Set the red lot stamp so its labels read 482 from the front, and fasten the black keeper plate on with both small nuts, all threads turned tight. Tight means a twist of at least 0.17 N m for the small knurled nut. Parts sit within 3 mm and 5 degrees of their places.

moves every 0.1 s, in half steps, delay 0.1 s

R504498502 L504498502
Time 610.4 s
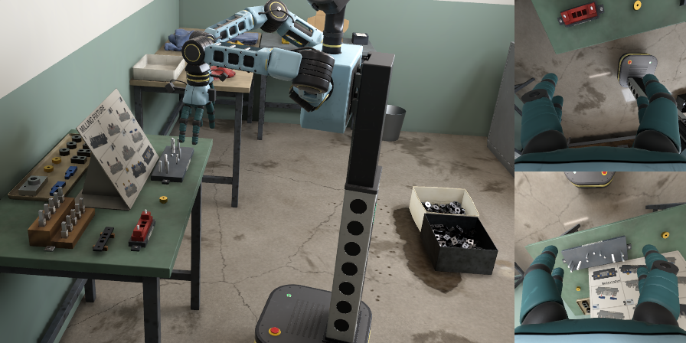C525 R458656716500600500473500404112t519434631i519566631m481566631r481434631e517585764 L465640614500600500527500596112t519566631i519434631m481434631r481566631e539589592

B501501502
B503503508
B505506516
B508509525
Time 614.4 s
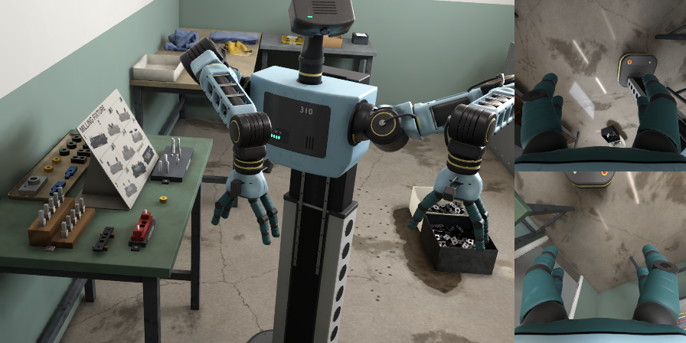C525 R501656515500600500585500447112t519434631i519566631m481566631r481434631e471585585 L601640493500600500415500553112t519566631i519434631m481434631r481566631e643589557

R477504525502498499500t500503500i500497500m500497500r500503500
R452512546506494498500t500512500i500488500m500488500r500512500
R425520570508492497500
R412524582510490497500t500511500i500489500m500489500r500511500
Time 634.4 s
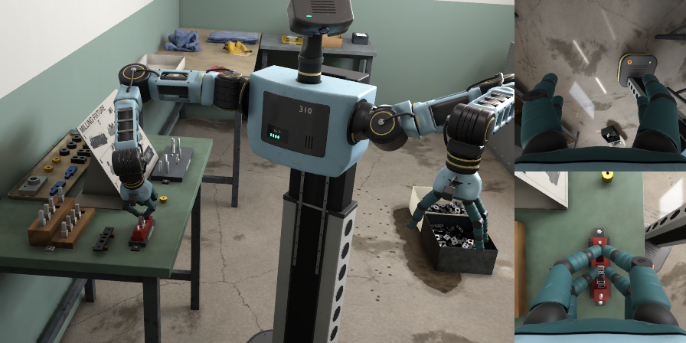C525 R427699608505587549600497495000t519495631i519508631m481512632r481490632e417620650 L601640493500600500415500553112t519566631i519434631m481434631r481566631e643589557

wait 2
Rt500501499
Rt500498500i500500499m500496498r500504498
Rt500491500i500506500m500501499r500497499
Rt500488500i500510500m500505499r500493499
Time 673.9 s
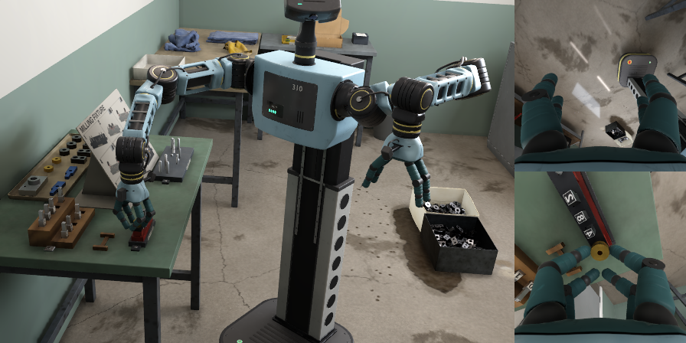C525 R426701589499600500599501484025t518479630i519521630m481512628r481489628e434623662 L585640537500600500423500564112t519566631i519434631m481434631r481566631e635589595

R525500503500348500500t500498501i500497501m500504504r500494504
R523500510500348500500t500498501m500502503
R520500513500364500500i500497501
R508498507500448500500m500502501r500499501
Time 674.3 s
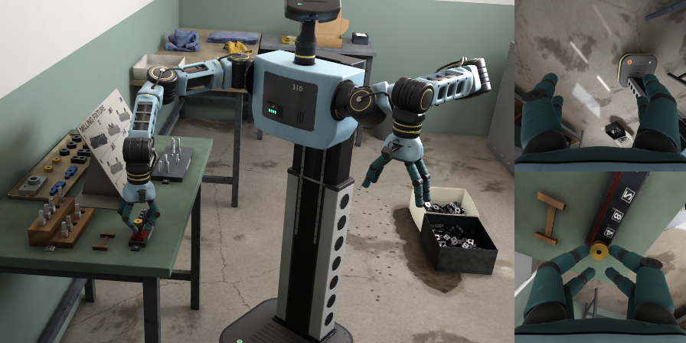C525 R430701590499600500577501563025t518477631i519518631m481515631r481484631e433623663 L585640537500600500423500564112t519566631i519434631m481434631r481566631e635589595

R494498499500544500500t500508498i500490496m500491497r500510496e506498491
R481498495500618500500t500517494i500476489m500477489r500523489
R476498495499644498500t500525488i500465479m500466479r500534478
R476498501499652498500m500473483r500526483
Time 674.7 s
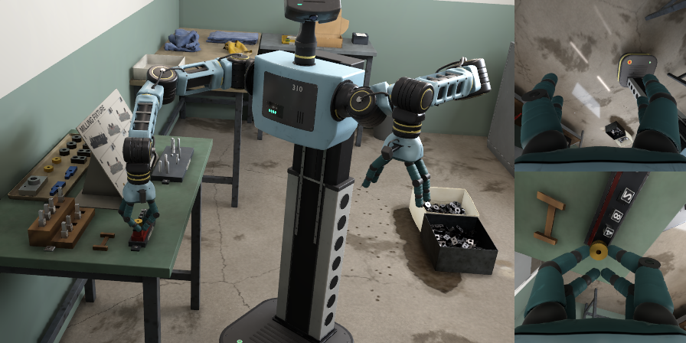C525 R427701589500600500598500518018t518481630i519516630m481505627r481495627e434623662 L585640537500600500423500564112t519566631i519434631m481434631r481566631e635590595

R475498507500652500500t500516494i500474487m500483490r500517490
R477498513500652500500t500505499i500491497m500494498r500506498
R482498516500634500500t500498501i500501500m500502501r500498501
R494498509498552501500t500496500i500503500m500504500r500496500
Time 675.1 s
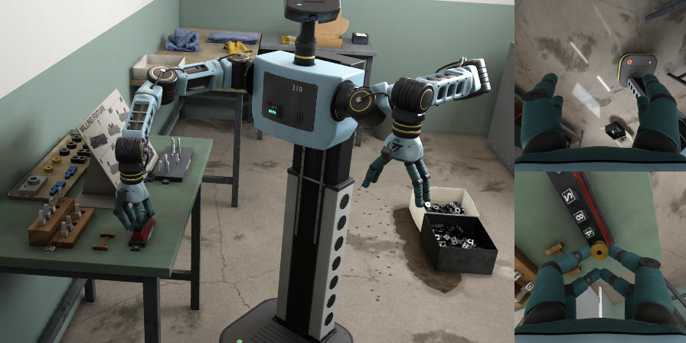C525 R424701590500600500577500436020t518481630i519517631m481506628r481494628e433623662 L585640537500600500423500564112t519566631i519434631m481434631r481566631e635590595

R507498500500456500500r500497500
R517498492500384500500t500498500e509502488
R522500493501356502500t500501500i500501500m500501500e509500488
R523500497501350502500t500501501i500502500m500508502r500491502e505500494
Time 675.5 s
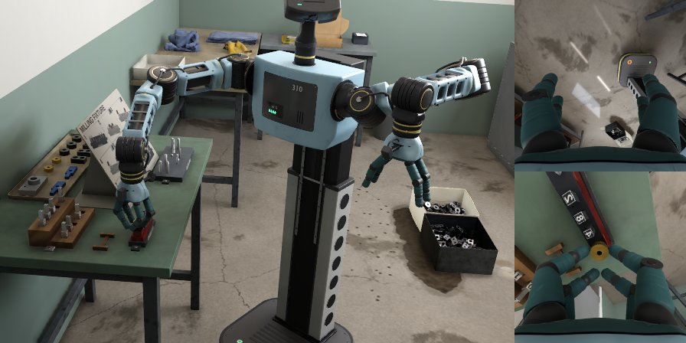C525 R426701589500600500599500484025t518478630i519520631m481509627r481491628e434623662 L585640537500600500423500564112t519566631i519434631m481434631r481566631e635590595

R524500505500348500500t500503501i500496501m500506504r500494504
R523498510500348500500t500503501r500495503
R521498514500364500500t500499500i500496500
R508498507500448500500t500505498i500493497m500495498r500505498
